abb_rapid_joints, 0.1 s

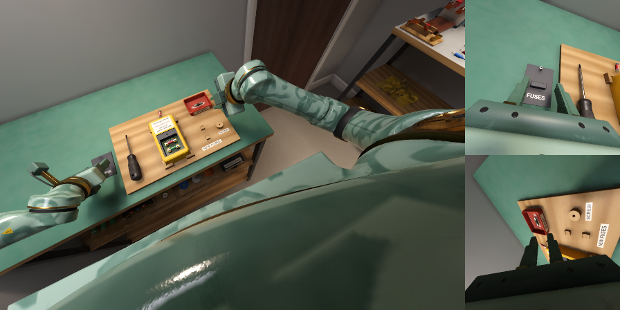R joints 35 39 -43 125 56 -91 -9, 494 -142 123, 60 28 -75, -78 4 -62, 20. L joints 84 65 -124 121 11 -61 -52, 482 308 44, 77 -1 -64, 4 -100 7, 52. Torso joints 325. Camera 125 -26 537, 37 -18 -91, -44 -90 0
T_ROB_R: MoveAbsJ [35.4,38.8,-42.5,125.1,55.9,-90.9,-9.4], vmax, fine, tool0;
T_ROB_R: g_MoveTo 19.8;
T_ROB_L: MoveAbsJ [84.5,64.9,-123.8,120.7,11.1,-61.3,-52.0], vmax, fine, tool0;
T_ROB_L: g_MoveTo 51.8;
Set_torso [324.7];

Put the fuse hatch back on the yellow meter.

T_ROB_L: MoveAbsJ [84.2,63.4,-123.7,120.7,14.2,-66.3,-52.7], vmax, fine, tool0;
